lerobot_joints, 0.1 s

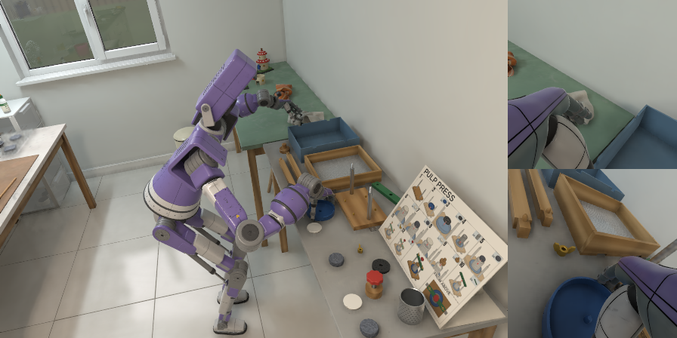R joints 71 45 -42 109 67 -69 -12, 505 -126 16, 0 0 -100, 56 83 0, 96, tips 16 -16 121, 21 109 122, 4 108 125, -13 103 121. L joints -5 60 49 120 43 -66 92, 455 519 142, 60 -22 -77, -34 -94 0, 96, tips 15 12 123, 21 -106 124, 4 -106 125, -13 -107 122. Torso joints 353. Base. Camera 396 -1320 998, -10 84 -54, 99 4 -12
{"right_j1.pos": 70.6, "right_j2.pos": 45.4, "right_j3.pos": -42.2, "right_j4.pos": 109.3, "right_j5.pos": 66.8, "right_j6.pos": -69.4, "right_j7.pos": -11.6, "right_grip.pos": 100, "right_thumb_x.pos": 16.1, "right_thumb_y.pos": -16.4, "right_thumb_z.pos": 120.6, "right_index_x.pos": 20.9, "right_index_y.pos": 109.3, "right_index_z.pos": 122.2, "right_middle_x.pos": 3.5, "right_middle_y.pos": 107.6, "right_middle_z.pos": 125.0, "right_ring_x.pos": -12.8, "right_ring_y.pos": 102.8, "right_ring_z.pos": 121.5, "left_j1.pos": -4.9, "left_j2.pos": 60.4, "left_j3.pos": 49.3, "left_j4.pos": 120.3, "left_j5.pos": 42.5, "left_j6.pos": -66.0, "left_j7.pos": 92.3, "left_grip.pos": 100, "left_thumb_x.pos": 15.1, "left_thumb_y.pos": 12.0, "left_thumb_z.pos": 123.1, "left_index_x.pos": 21.1, "left_index_y.pos": -105.7, "left_index_z.pos": 124.2, "left_middle_x.pos": 4.0, "left_middle_y.pos": -106.2, "left_middle_z.pos": 125.3, "left_ring_x.pos": -12.5, "left_ring_y.pos": -106.9, "left_ring_z.pos": 121.6, "t1.pos": 353.4, "forward.pos": 0.0, "left.pos": 0.0, "turn_left.pos": 0.0}

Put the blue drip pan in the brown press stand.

{"right_j1.pos": 73.3, "right_j2.pos": 45.2, "right_j3.pos": -41.4, "right_j4.pos": 109.6, "right_j5.pos": 67.9, "right_j6.pos": -72.1, "right_j7.pos": -9.7, "right_grip.pos": 99, "right_thumb_x.pos": 14.5, "right_thumb_y.pos": 0.3, "right_thumb_z.pos": 123.5, "right_index_x.pos": 20.3, "right_index_y.pos": 93.9, "right_index_z.pos": 126.2, "right_middle_x.pos": 3.8, "right_middle_y.pos": 96.7, "right_middle_z.pos": 126.0, "right_ring_x.pos": -12.4, "right_ring_y.pos": 98.9, "right_ring_z.pos": 122.3, "left_j1.pos": -4.9, "left_j2.pos": 60.4, "left_j3.pos": 49.4, "left_j4.pos": 120.3, "left_j5.pos": 42.6, "left_j6.pos": -66.0, "left_j7.pos": 92.3, "left_grip.pos": 100, "left_thumb_x.pos": 15.0, "left_thumb_y.pos": 12.0, "left_thumb_z.pos": 123.1, "left_index_x.pos": 21.1, "left_index_y.pos": -105.6, "left_index_z.pos": 124.2, "left_middle_x.pos": 3.9, "left_middle_y.pos": -106.2, "left_middle_z.pos": 125.3, "left_ring_x.pos": -12.6, "left_ring_y.pos": -106.9, "left_ring_z.pos": 121.5, "t1.pos": 353.4, "forward.pos": 0.0, "left.pos": 0.0, "turn_left.pos": 0.0}
